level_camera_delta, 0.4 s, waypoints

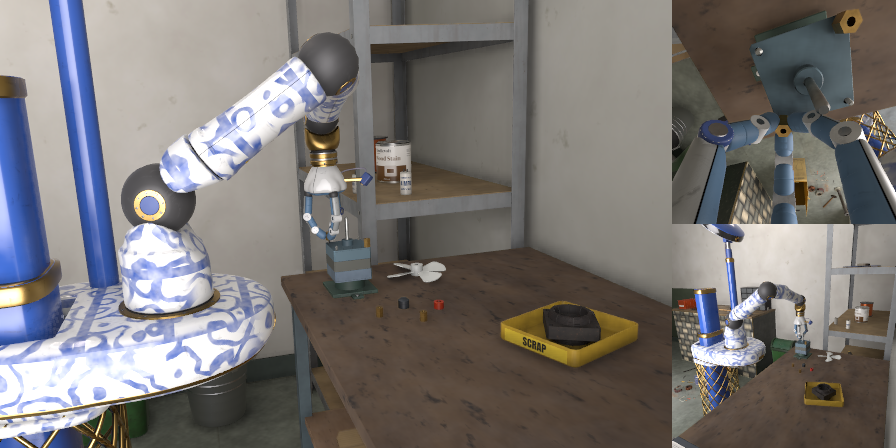R -32 297 1271, 1 100 -1, -54 0 -84, 8, tips 0 -13 146, 11 6 146, -9 5 146. Base. Camera 420, -1 21 98, 100 5 0

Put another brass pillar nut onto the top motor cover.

R500504500500500500492t500509495i488493493m512494493
